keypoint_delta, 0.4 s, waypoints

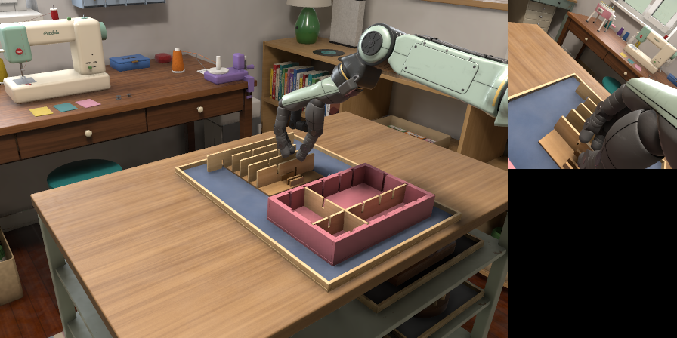R 89 378 857, -11 99 -1, -81 -8 58, 9, tips 19 42 149, 31 70 150, 9 71 150, -14 48 80. Base. Camera 1330, 1 44 90, 100 -2 0

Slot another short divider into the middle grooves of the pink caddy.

R482504532497499501510500514t500500500m500500499r500500500 B500500500
